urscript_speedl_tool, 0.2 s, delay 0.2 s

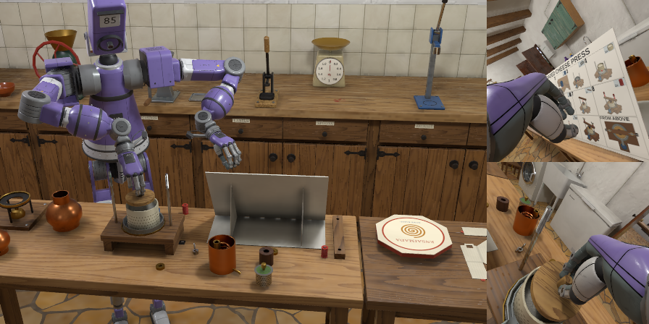R -378 933 1717, 5 100 -3, 38 -5 -92, 9, tips 15 33 124, 23 58 126, 6 57 125, -10 43 56. L -70 948 1934, 30 87 -38, -53 48 70, 17, tips 15 -31 124, 21 -63 125, 4 -63 125, -13 -64 122. Base. Camera 1959, -1 43 90, 100 2 0

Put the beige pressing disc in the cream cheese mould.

speedl(in_tool([0.000, 0.000, 0.002, -0.02, -0.02, 0.02]), a=5) # right
rq_move(255) # right
set_thumb([0.000, 0.000, 0.000]) # right
set_index([0.000, 0.000, 0.000]) # right
set_middle([0.000, 0.000, 0.000]) # right
set_ring([0.000, 0.000, 0.000]) # right
speedl(in_tool([0.000, 0.000, 0.000, 0.00, 0.00, 0.00]), a=5) # left
rq_move(209) # left
set_thumb([0.000, 0.000, 0.000]) # left
set_index([0.000, 0.000, 0.000]) # left
set_middle([0.000, 0.000, 0.000]) # left
set_ring([0.000, 0.000, 0.000]) # left
set_base([0.000, 0.000, 0.00])
